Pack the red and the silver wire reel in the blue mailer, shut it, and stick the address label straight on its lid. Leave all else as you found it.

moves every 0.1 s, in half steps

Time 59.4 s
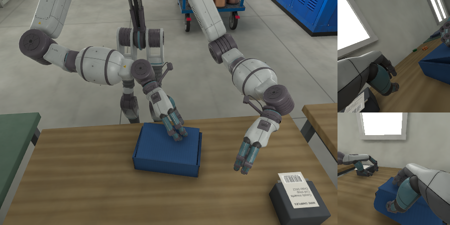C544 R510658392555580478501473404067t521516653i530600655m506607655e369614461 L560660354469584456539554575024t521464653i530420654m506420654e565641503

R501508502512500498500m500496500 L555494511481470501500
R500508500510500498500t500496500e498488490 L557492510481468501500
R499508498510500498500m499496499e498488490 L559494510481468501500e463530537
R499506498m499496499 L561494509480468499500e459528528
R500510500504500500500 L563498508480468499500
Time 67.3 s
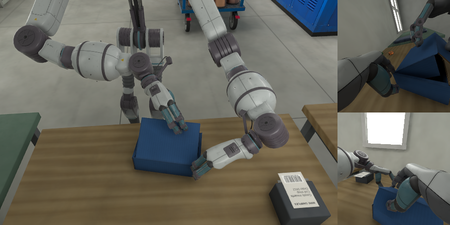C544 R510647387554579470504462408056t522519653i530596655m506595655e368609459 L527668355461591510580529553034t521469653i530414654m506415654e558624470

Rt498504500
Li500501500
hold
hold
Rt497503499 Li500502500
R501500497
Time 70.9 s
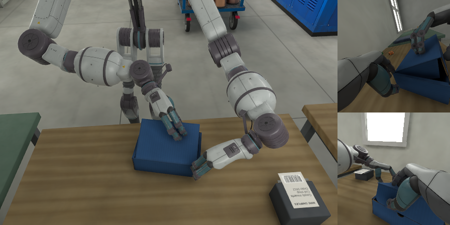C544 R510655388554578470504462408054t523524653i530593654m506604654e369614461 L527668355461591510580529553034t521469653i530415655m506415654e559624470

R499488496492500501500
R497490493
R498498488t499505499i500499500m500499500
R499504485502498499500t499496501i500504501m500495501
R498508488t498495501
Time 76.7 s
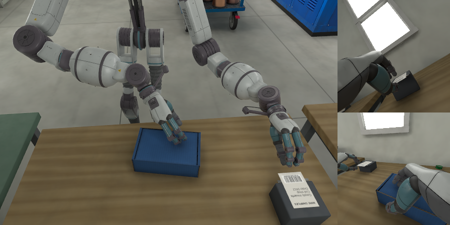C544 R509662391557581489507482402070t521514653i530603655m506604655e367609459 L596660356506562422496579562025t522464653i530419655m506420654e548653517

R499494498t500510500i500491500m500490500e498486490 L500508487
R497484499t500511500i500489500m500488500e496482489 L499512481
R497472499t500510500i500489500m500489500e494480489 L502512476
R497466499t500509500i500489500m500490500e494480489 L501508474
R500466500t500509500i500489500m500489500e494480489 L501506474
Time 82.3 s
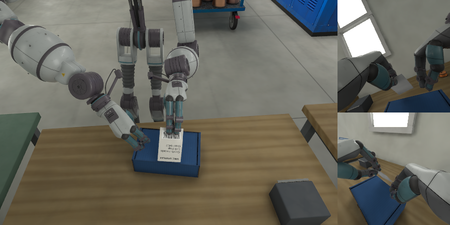C544 R477651371548587507537487408000t521550652i530565654m506566654e351562446 L501638373493571430488569571000t522448652i529434655m506433654e527661534

L480542544e547494546
L495546544e539494552
L502544540t504471486i499526487
L504540533m501511495
L503538525t504471487
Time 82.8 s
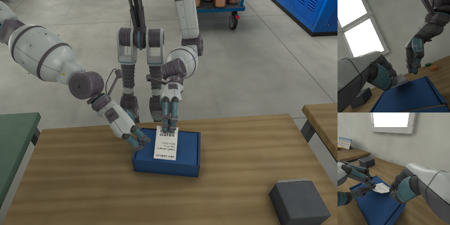C544 R477651371548587507537487408000t521550652i530565654m506566654e351562446 L499649384492570429488570571000t522448652i530435655m506432654e532660547

L502534516e507496525
L500530511e518494514
L502524506e516496509
L501520504
L499510503
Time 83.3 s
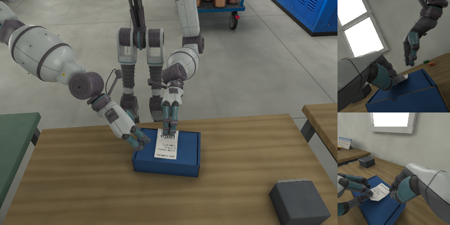C544 R477651371548587507537487408000t521550652i530565654m506566654e351562446 L499656387492571430488570571000t522449652i530435655m507433654e534660551

L498502501
hold
hold
hold
hold
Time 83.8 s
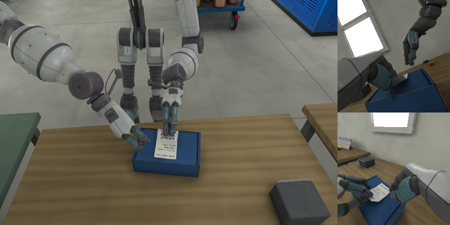C544 R477651371548587507537487408000t521550652i530565654m506566654e351562446 L499657387492571430488570571000t522449652i530435655m507433654e534660551

hold
L501500502t504471487i498524488m500512494
hold
hold
hold
R508502499
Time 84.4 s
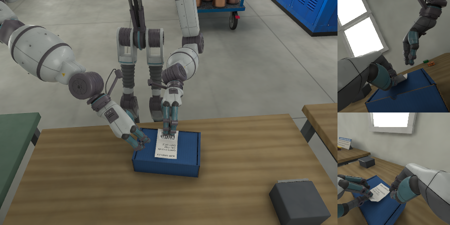C544 R477651371548587507537487408000t521550652i530565654m506566654e351562446 L499657387492571430488570571000t522449652i530435655m506433654e534660552

R516504498
R533508496
R545510496
R558514495
R562516494
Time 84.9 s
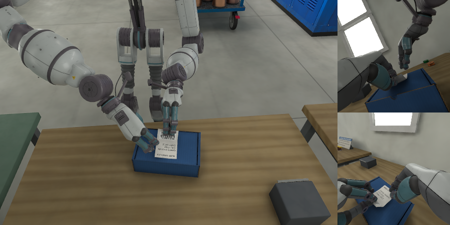C544 R486653370548587507537488408000t521550652i530565654m506566654e358566443 L499657387492571430488570571000t522449652i530435655m506433654e534660552

R557518493
R545520496500500500500
R532522499
R522522500
R511522500
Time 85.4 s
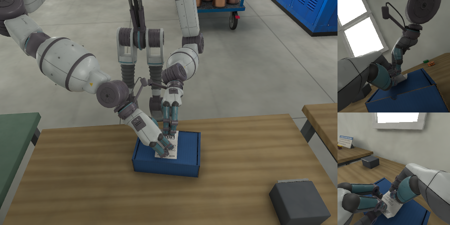C544 R497659369548587508537488408000t521550652i530565654m506566654e368572441 L499657387492571430488570571000t522449652i530435655m506433654e534660551

R504516499
R500512500
R500512500m500501501 Lt504478491i499519491m500509495
L500502500t501492498i500506498m500503499
Lt499500500i499499500m501500500
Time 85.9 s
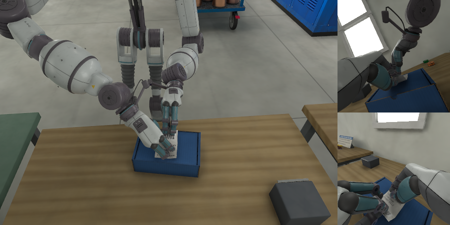C544 R498660369548587507537487408000t521550652i530565654m506564652e369574441 L499657387493571429489570571000t523449653i533436655m506433654e534660552

R499510503 Lt499500500i498499500m500499500
Lt500500499i499499500
Lt500500499i499499499m500499499
Lt500503500i499497500m500497500
Lt499507500i500490500m500493500
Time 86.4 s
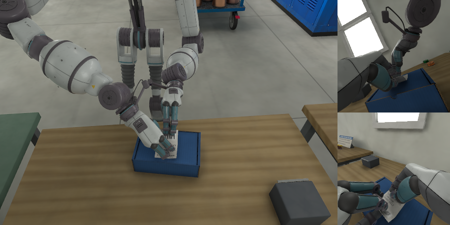C544 R498660369548587507537487408000t521550652i530565654m506564652e369574442 L499657387492571430488570571000t522452652i530433654m506430654e534660552

Lt499509500i500491500
Lt499509500i500494500m500497500
Lt500507500i500499500
L501498504m500501500
L502498510t500502501
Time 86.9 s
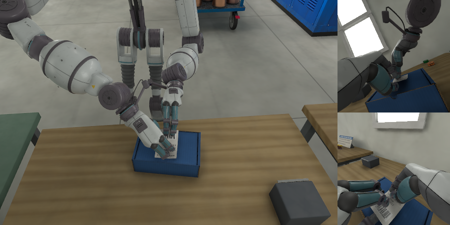C544 R498660369548587507537487408000t521550652i530565654m506563652e369574442 L499657387492571430488570571017t521463653i530425655m506425654e534660552

L503498518t500500501
L506494528
R498500501t500503500 L511490534t500499500
R498494501e499486496 L517488539t500502500i500497500m500497500
R499486509e493488498 L527480537t500506500i500494500m500494500
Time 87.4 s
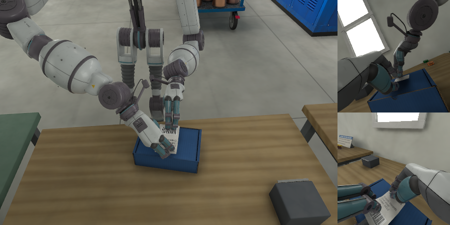C544 R498660370548587507537488408000t521550653i530565654m506562652e369573441 L500656393492570429488570571016t521462654i530425655m506425654e536658559

R503480520 L539474530t500511499i500490500m500491500
R504486533 L552468519t499514499i500489500m500489500
R503498537 L563468513t500516499i500489500m500489500
R502514533 L572468503t500517499i500489500m500489500
R503520525 L578466496t500516499i500489500m500489500
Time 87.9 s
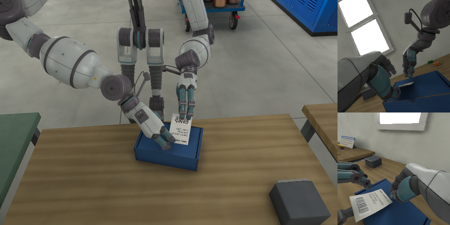C544 R499658377548587507537487408000t521551653i530565655m506565654e365577444 L515647399492570429488570571053t521482652i530409655m506409654e551653563

R500522513 L580468491t500512499i500493500e588460490
R502518506 L582470491e586456491
R500508500 L576470491t500501500e574460491
R499506503 L563478491t500498501e558466495
R500496504 L545484494t500495501e539476496
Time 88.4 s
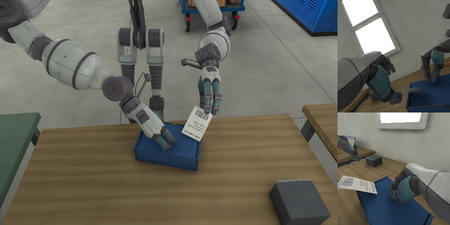C544 R499660379548587507537487408000t521551653i530565655m506565653e364579445 L535639397492571430489570571070t521492652i530402655m506402654e572642561

R501488508 L528488496t500494501e523484498
R503484520 L513496500t500494501e508494499
R503482531 Lt500494501e499500498
R502500540 Lt500495500
R503510537 L500500500t500496500
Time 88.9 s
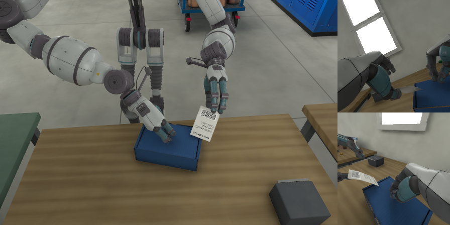C544 R500657385548587507537487408000t521551653i530565655m506566654e361581446 L538638396492570430489570571062t521484653i530402655m506401654e575640560

R503518525e497516510
R502520510
R501518502
R501516502
hold
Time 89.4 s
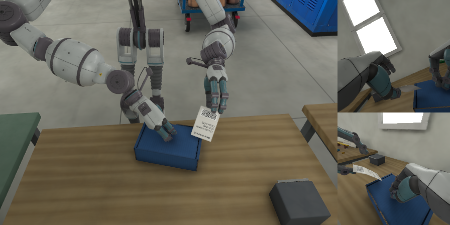C544 R500660388548587507537487408000t521551653i530565655m506565653e361584448 L539638396492570429489570571060t521482653i530402655m506401654e575640560

hold
Lt500501500
hold
hold
hold
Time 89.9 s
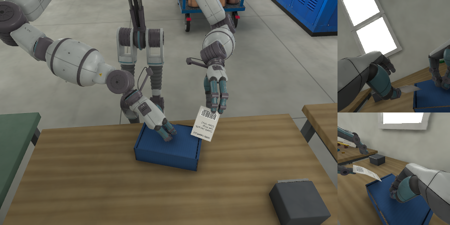C544 R500660388548587507537487408000t521551653i530565655m506565653e361584448 L538638396492570429489570571060t521482653i530402655m506401654e575640560

hold
R499502503
R497494503 Lt500501500
R491476505t501496500i500504501m500505501
R481454507t500485500i500516501m500515501
